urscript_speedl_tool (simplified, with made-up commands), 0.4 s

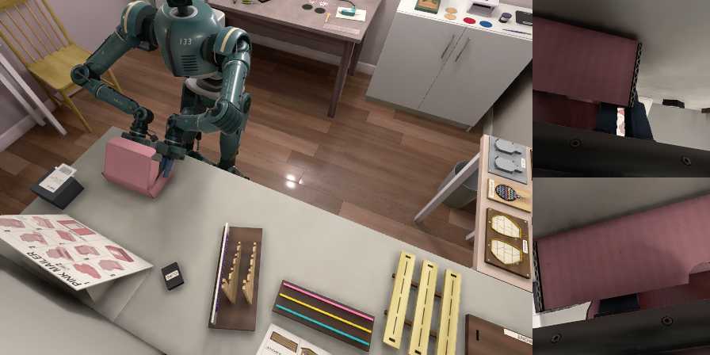R -558 936 692, -32 55 -77, 92 -3 -40, 0. L -399 926 636, -29 59 -75, 92 -3 -38, 9. Base. Camera 976, 0 83 56, 100 -1 0

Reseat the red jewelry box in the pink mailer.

right: speedl(in_tool([-0.004, 0.003, -0.029, 0.03, 0.00, -0.04]), a=5)
right: rq_move(255)
left: speedl(in_tool([0.010, 0.003, -0.011, 0.05, -0.01, -0.04]), a=5)
left: rq_move(189)
set_base([0.000, 0.000, 0.000])
